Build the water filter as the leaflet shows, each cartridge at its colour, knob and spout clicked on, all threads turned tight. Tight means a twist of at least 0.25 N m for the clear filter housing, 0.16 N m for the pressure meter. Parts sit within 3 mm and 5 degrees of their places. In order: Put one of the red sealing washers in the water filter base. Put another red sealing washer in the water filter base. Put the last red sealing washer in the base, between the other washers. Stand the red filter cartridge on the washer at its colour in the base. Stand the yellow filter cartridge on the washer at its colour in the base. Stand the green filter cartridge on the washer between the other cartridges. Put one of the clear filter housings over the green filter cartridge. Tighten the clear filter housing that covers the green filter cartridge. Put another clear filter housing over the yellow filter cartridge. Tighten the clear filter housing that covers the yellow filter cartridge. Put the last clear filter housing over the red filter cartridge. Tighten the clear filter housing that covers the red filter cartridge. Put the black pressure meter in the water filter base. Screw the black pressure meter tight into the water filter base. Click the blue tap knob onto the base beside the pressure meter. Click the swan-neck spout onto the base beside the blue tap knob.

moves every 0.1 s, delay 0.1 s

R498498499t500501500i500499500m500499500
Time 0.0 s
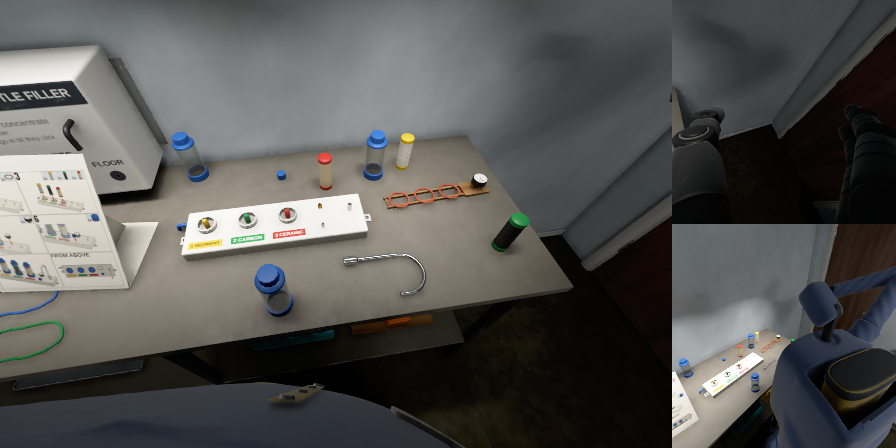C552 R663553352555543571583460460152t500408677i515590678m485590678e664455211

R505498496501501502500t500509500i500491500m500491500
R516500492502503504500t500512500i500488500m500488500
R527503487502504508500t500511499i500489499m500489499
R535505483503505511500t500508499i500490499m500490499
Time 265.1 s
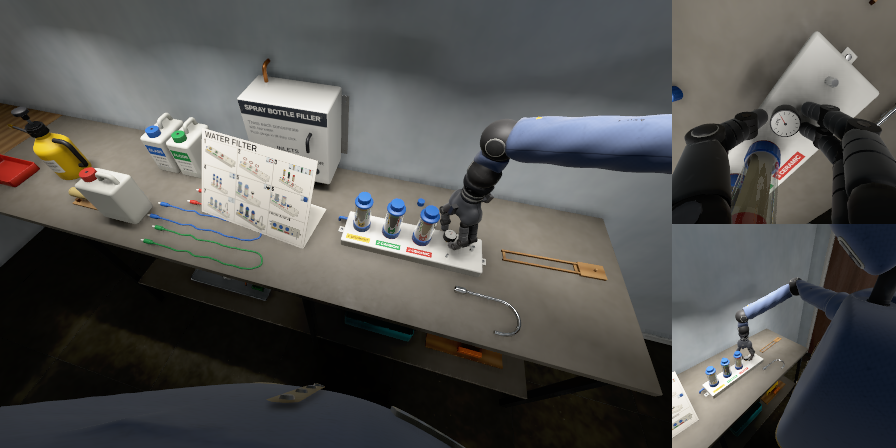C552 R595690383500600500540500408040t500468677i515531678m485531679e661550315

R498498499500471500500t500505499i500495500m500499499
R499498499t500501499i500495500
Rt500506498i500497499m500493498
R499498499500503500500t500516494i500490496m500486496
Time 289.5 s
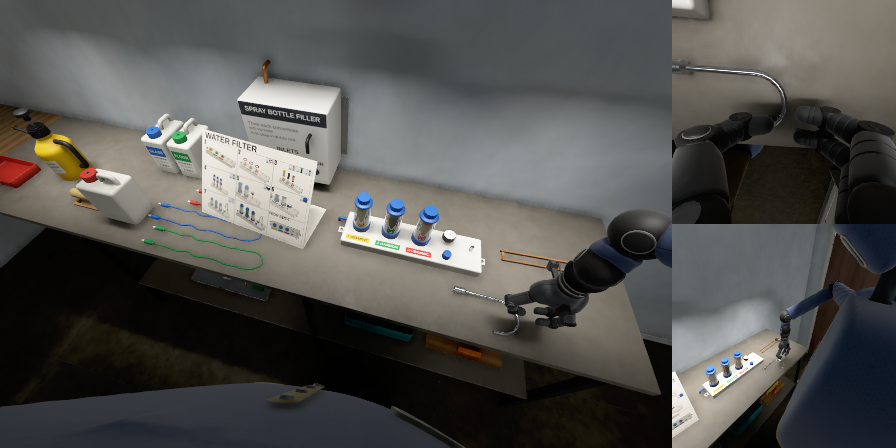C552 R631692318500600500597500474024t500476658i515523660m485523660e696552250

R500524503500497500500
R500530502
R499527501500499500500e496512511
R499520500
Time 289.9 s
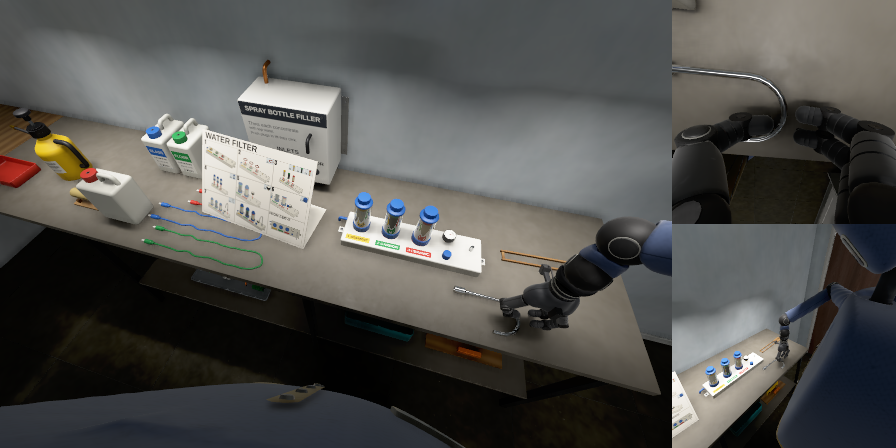C552 R632701319500600499597500477024t500476658i515523660m485523660e695556254

R499512500
R498505499
Ri500500501m500500501
Rt500499501
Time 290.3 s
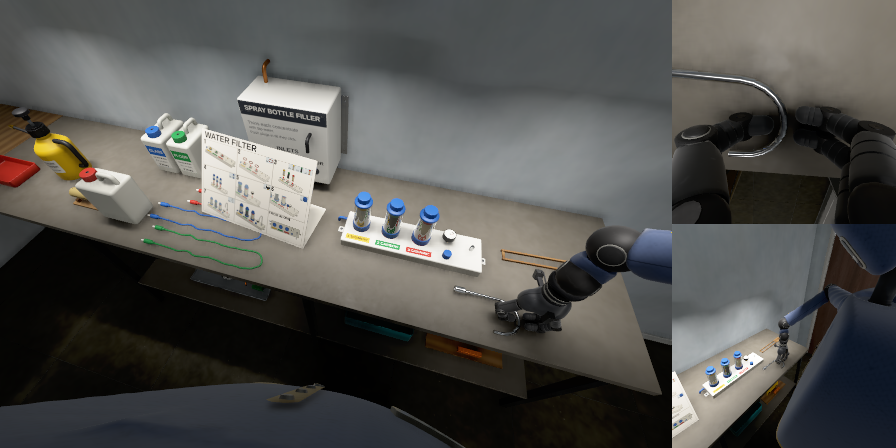C552 R632706319500600500597500477023t500477658i515522659m485523659e694558256

hold
Rt500503501i500497501m500497501
Rt500504501i500496501m500496501
Ri500496501m500496501
Rt500503501i500496501m500496501
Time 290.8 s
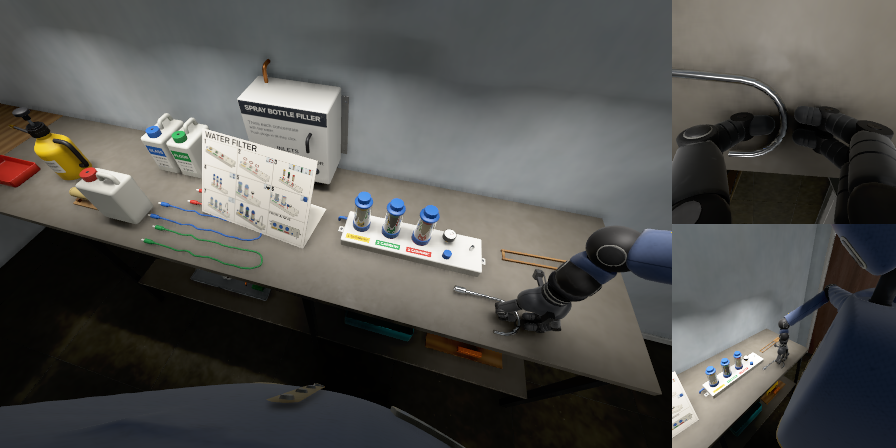C552 R632706319500600500597500477019t500479658i515520659m485521659e695558256

Rt500503501i500496501m500496501
R499502499i500496501m500496501
Rt500503500i500496500m500495500
Rt500503500i500496500m500495500
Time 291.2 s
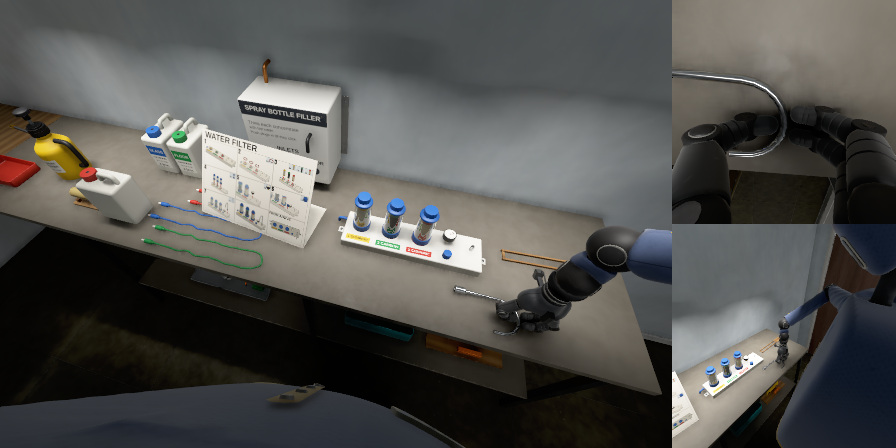C552 R632706319500600500597500477011t500482658i515516660m485516660e695558256

Rt500503501i500496501m500496501
Rt500503501i500496501m500496501
Rt500503501i500496501m500496501
Rt500499500i500501500m500501500
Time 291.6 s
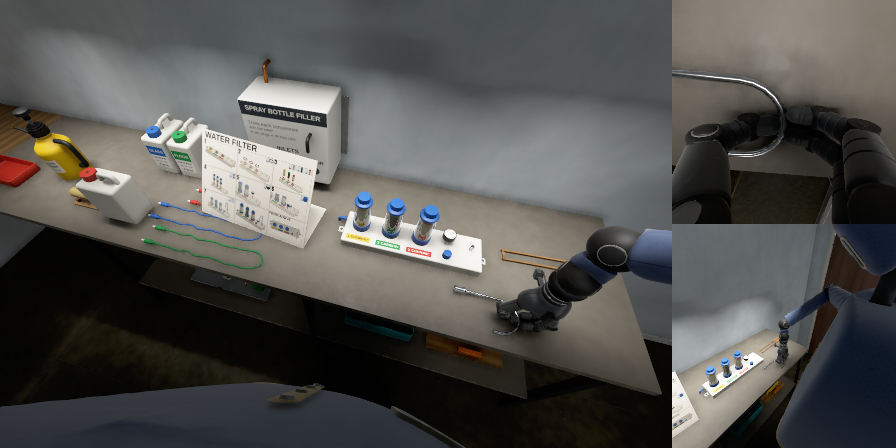C552 R632706319500600500597500477003t500485658i515511660m485511660e695558256

Rt500501499i500499499m500499499
hold
Rt500502499
hold
Rt500502500
hold
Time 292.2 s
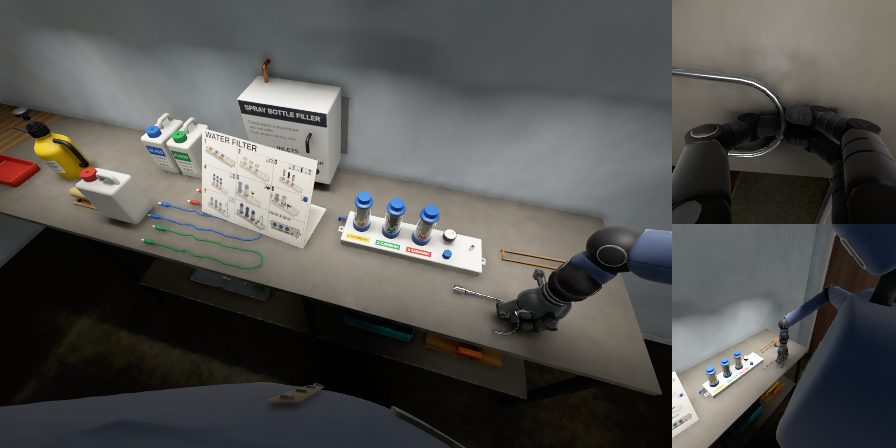C552 R632706319500600500597500477003t500485657i515511659m485511659e695558256

hold
R498496499
R498492499498500500500
R498488500497500500500i500498500m500498500
R497485501497500500500t500502499i500497499
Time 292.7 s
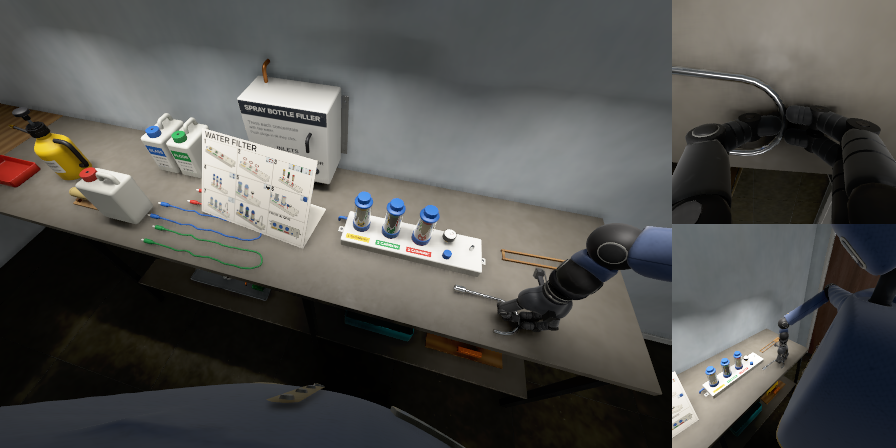C552 R632705319500600499597500477002t500486658i515511659m485511659e694557256

R496479502496501501500t500503499m500497499
R494472504494501502500t500504498i500496499m500497499
R492467506493502502500e496484514
R489465507492503502500m500497499e495482518
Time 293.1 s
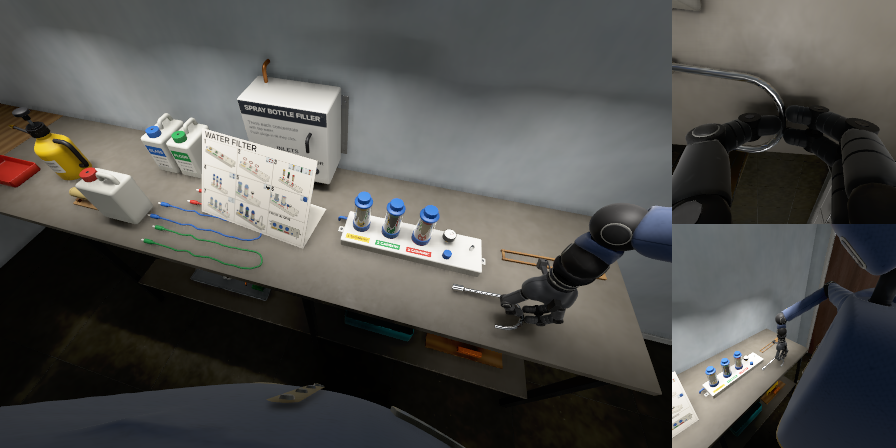C552 R630695320497600491597501476002t500486659i515511660m485510660e694554259

R485462510491503502500t500505498i500496498m500496499
R482461512491504502500
R480462515491506502500
R479464515492507502500
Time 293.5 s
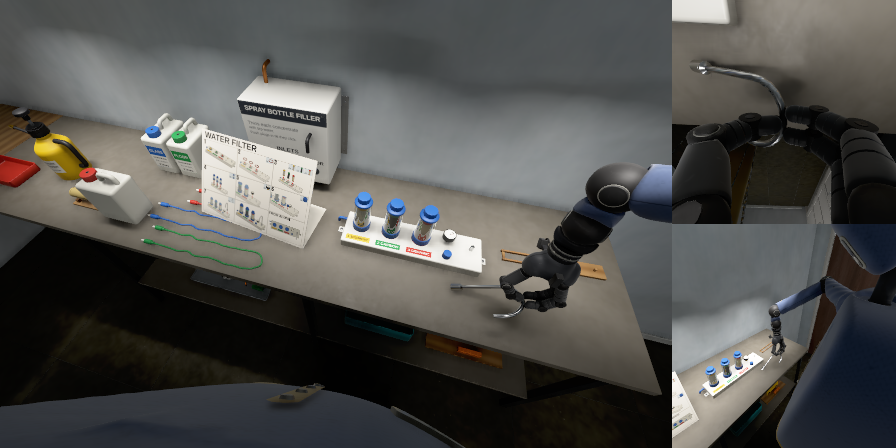C552 R624679325493598480596500470001t500486659i515511660m485510660e691546267

R482467512493508503500e491485518
R488472507493508503500e493482513
R494483503e496489507
R497493501e498496503
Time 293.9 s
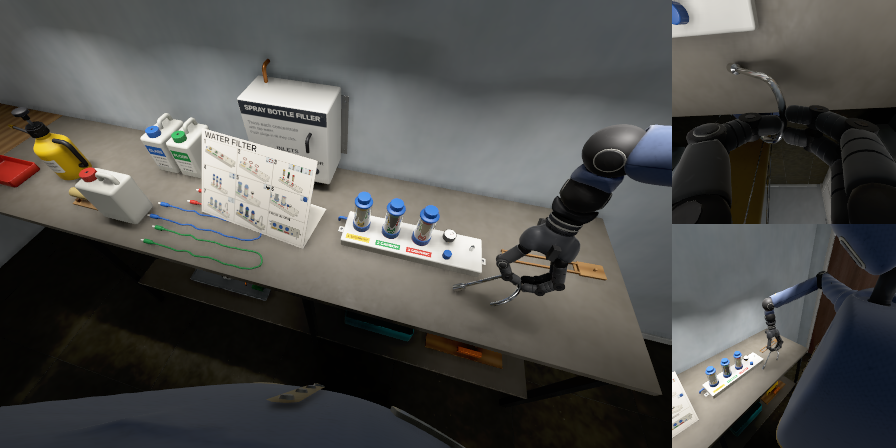C552 R618667329488595472592500461002t500486659i515511660m485510661e687539275

hold
hold
hold
R499499499500501500500
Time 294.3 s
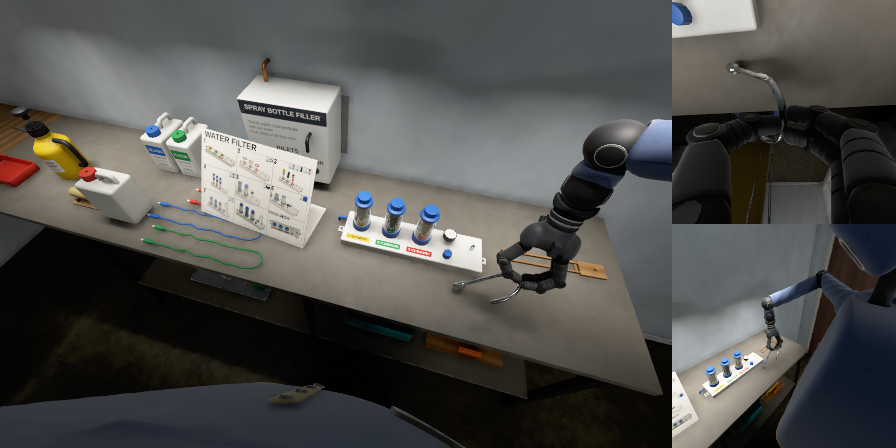C552 R617665329487595471592500460002t500486659i515511660m485510661e687537276

hold
R499499499500500500500
hold
R498497499t500506496i500495497m500495497
R498484500500500499500t500510493i500492495m500492495e499490500
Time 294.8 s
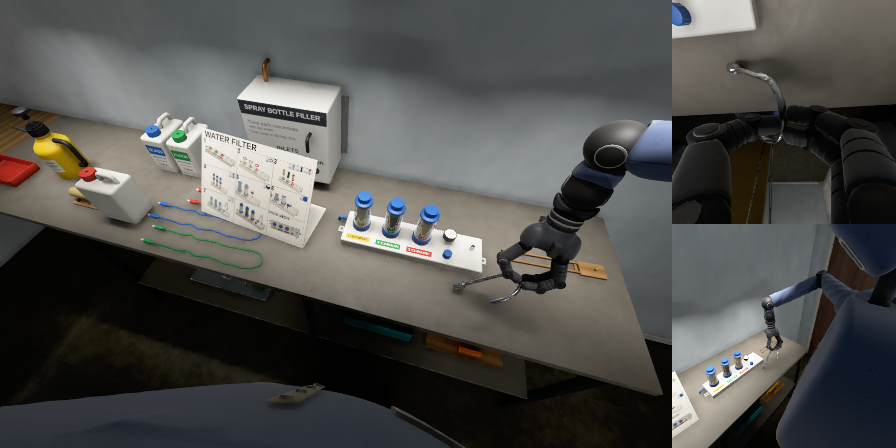C552 R618666329487595471591500460002t500486659i515511660m485510661e687537276

R497470503500499498500t500513491i500489494m500490494e495471504
R494464511501497493500e484458520
R491465520502495486500t500514491m500489493e470453540
R489473525501494483500e461458551
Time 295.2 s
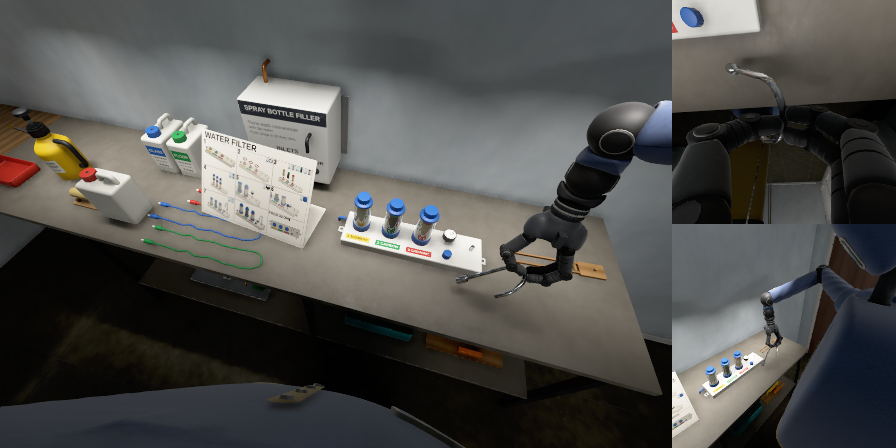C552 R617658330490595471592498461001t500486659i515511660m485510660e683526280

R489483526501494482500
R490489525501494482500
R490490525501494482500
R490492523501494483500
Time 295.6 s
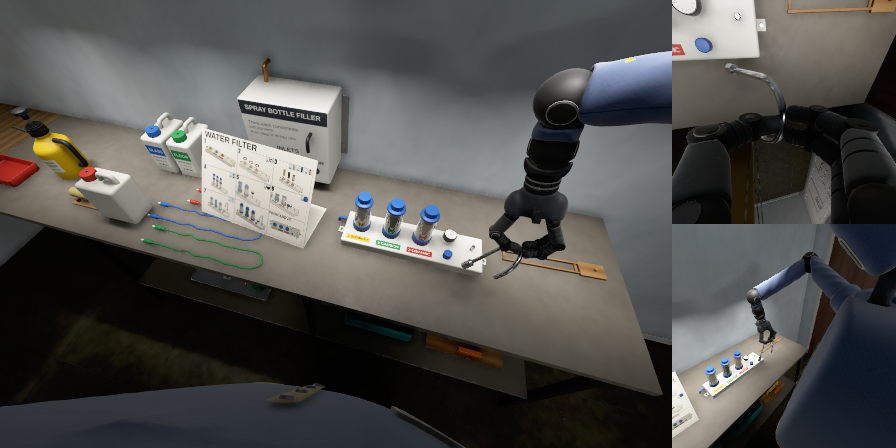C552 R614648342519594473591473469001t500486659i515511660m485510660e666512302

R490492522501495484500e449487545
R491492521501495484500e442480543
R491492521500495484500e436480542
R491494520500495485500e435484538
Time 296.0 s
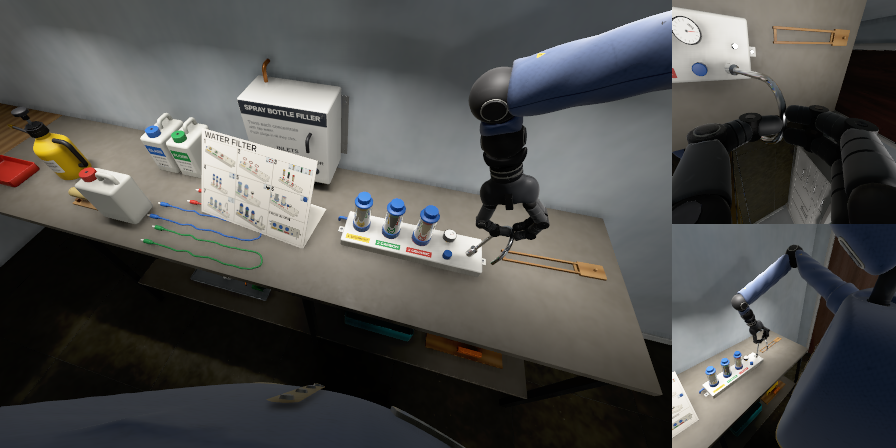C552 R611645353543587477584452476001t500486659i515511660m485510661e643505322

R491500518500496487500e437490533
R493505513500497489500e446496527
R497503507e470500515
hold
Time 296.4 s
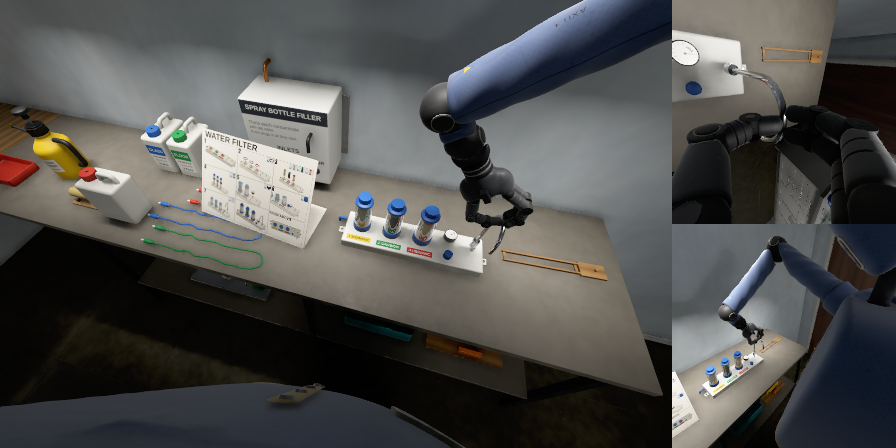C552 R609645360561576479574436481001t500486659i515511661m485510661e617499336

hold
hold
hold
hold
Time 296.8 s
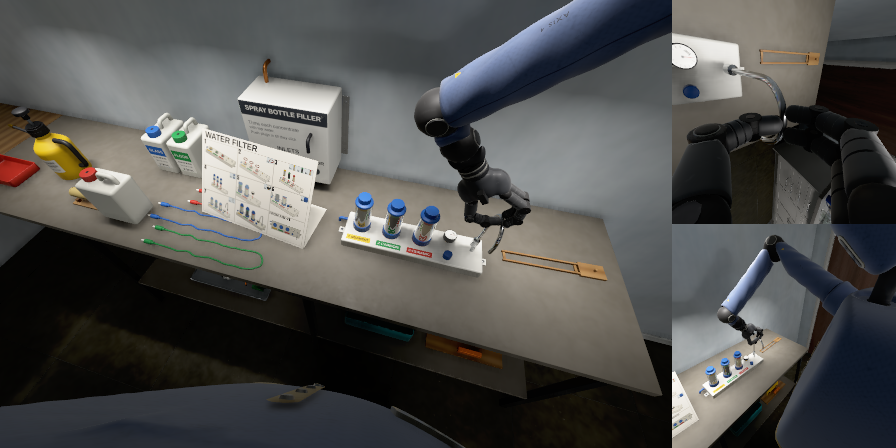C552 R609646361562576480574435481001t500486659i515511661m485510661e614499337

hold
hold
hold
R498502497500500497500e489503506
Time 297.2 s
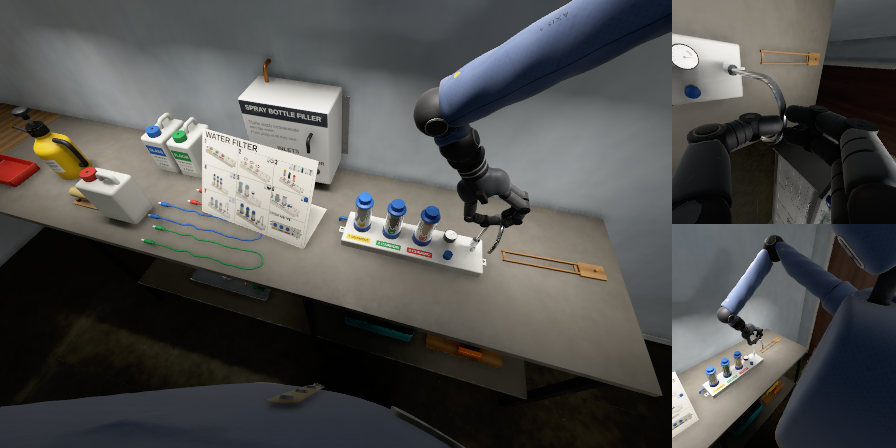C552 R609646361562576480573435481001t500486659i515511661m485510661e614499337

R497504497500500495500e479503510
R496502498e485503507
hold
hold
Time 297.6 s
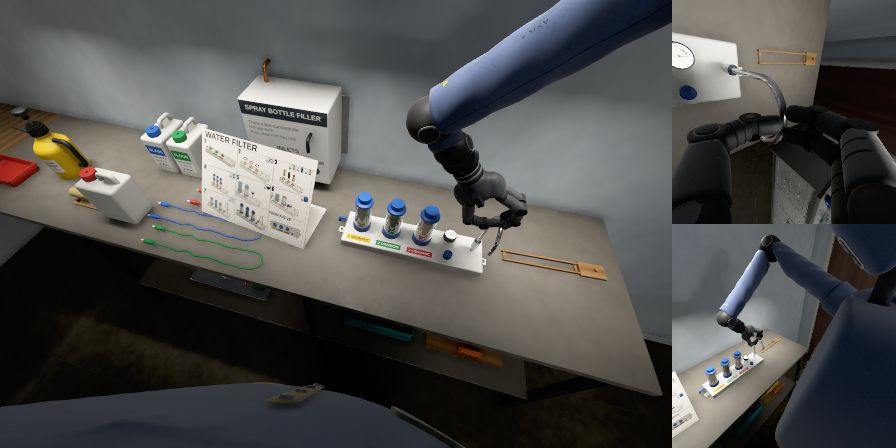C552 R609647360565573480571432481001t500486659i515511661m485510661e609499340

hold
hold
hold
hold
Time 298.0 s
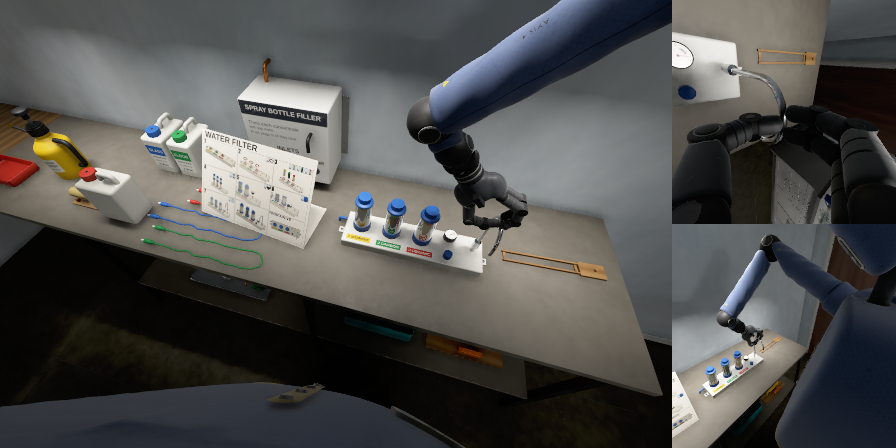C552 R609647360565573480571432481001t500486659i515511661m485510661e608499340

hold
hold
hold
R499502499e494502503
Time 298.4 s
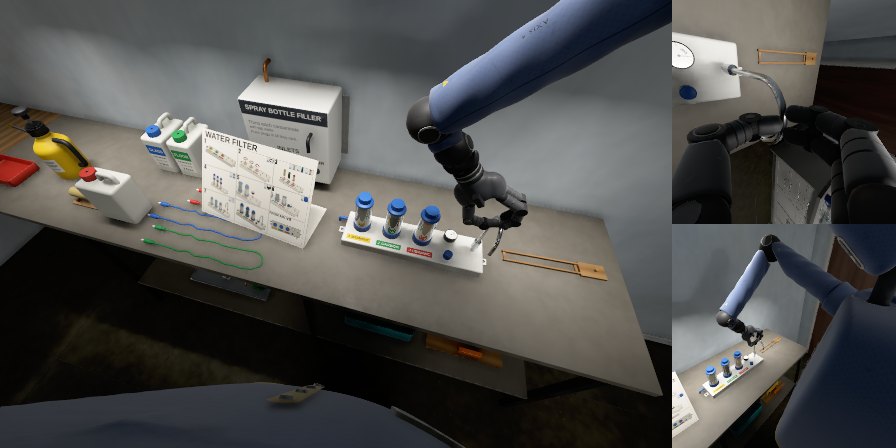C552 R609647360565573480571432481001t500486659i515511661m485510661e609499340

R499505499e490500504
R498505500e488499504
R499504500e489501504
R499506499e494504504
